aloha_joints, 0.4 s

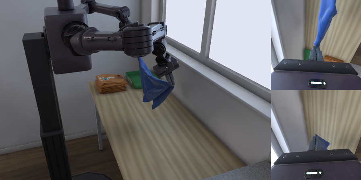R joints 110 61 -109 121 -72 -12 58, 491 -240 401, 37 0 -93, -93 0 -37, 3. L joints 109 61 -108 121 -72 -12 59, 489 239 403, 38 0 -93, -93 -1 -38, 2. Torso joints 929. Base. Camera -16 -1163 892, 29 84 -45, 94 -33 -1
[1.901, 1.071, -1.885, 2.118, -1.265, -0.210, 1.024, 0.02, 1.917, 1.065, -1.910, 2.108, -1.251, -0.203, 1.009, 0.02, 0.929, 0.000, 0.000, 0.000]

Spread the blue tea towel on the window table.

[1.923, 1.101, -1.917, 2.119, -1.249, -0.208, 0.993, 0.00, 1.941, 1.094, -1.942, 2.109, -1.237, -0.199, 0.978, 0.04, 0.930, 0.000, 0.000, 0.000]
